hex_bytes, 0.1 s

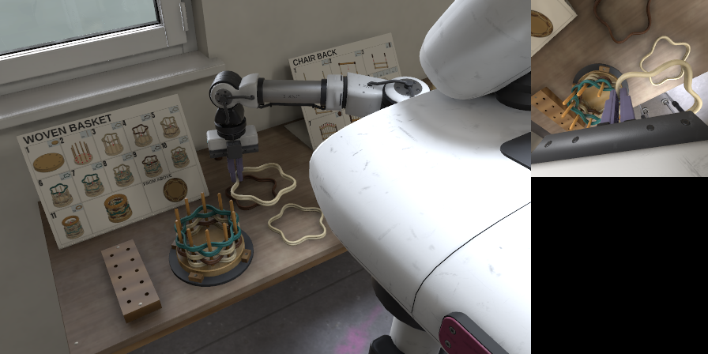R -99 634 872, 1 100 0, 99 0 17, 5. Base. Camera 813, -3 59 81, 100 5 0

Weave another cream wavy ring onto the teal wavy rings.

7C66DD7FC7FC7FA81AFFD800800800
